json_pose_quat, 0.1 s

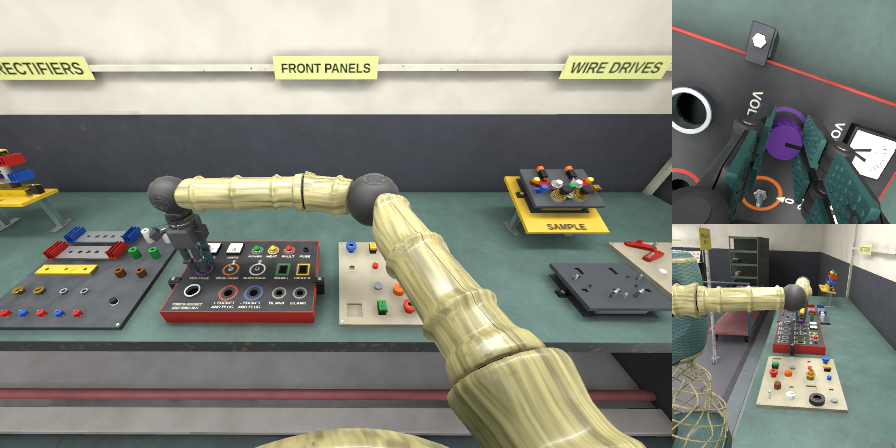R 731 259 881, 0 0 -100, 98 -18 0, 27. Base. Head -12 38. Camera 123 -18 1439, 77 -16 -61, -21 -98 0
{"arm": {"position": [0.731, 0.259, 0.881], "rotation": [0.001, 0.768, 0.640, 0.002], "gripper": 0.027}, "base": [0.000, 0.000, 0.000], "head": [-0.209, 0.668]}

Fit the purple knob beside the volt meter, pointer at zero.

{"arm": {"position": [0.731, 0.259, 0.878], "gripper": 0.000}, "head": [-0.208, 0.668]}
